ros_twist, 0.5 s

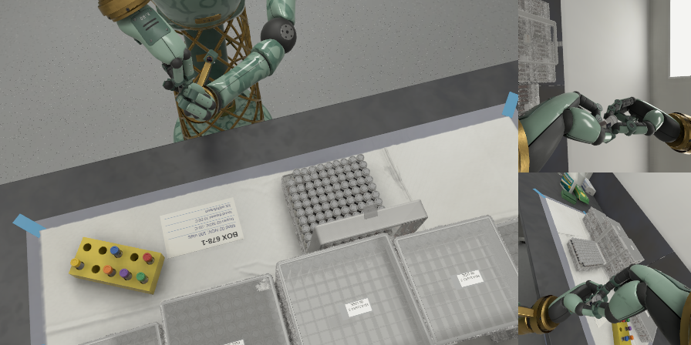R 470 -90 193, 0 0 -100, 88 47 0, 0, tips 14 31 103, 16 49 104, 6 38 53. L 483 -104 193, 4 -56 83, -88 -41 -24, 0, tips 15 -36 102, 15 -35 56, 5 -34 51. Camera 891 -72 705, -43 10 -90, 26 97 -2

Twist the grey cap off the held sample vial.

right_twist: {linear: {x: -0.001, y: 0.000, z: 0.001}, angular: {x: 0.00, y: 0.00, z: 0.00}}
right_gripper: {position: 0.000}
right_thumb: {thumb_x: -0.003, thumb_y: -0.009, thumb_z: 0.005}
right_index: {index_x: -0.003, index_y: 0.008, index_z: 0.005}
right_middle: {middle_x: 0.000, middle_y: 0.000, middle_z: 0.000}
left_twist: {linear: {x: -0.001, y: 0.000, z: 0.000}, angular: {x: 0.00, y: 0.00, z: 0.00}}
left_gripper: {position: 0.000}
left_thumb: {thumb_x: 0.000, thumb_y: 0.000, thumb_z: 0.000}
left_index: {index_x: 0.000, index_y: 0.000, index_z: 0.000}
left_middle: {middle_x: 0.000, middle_y: 0.000, middle_z: 0.000}
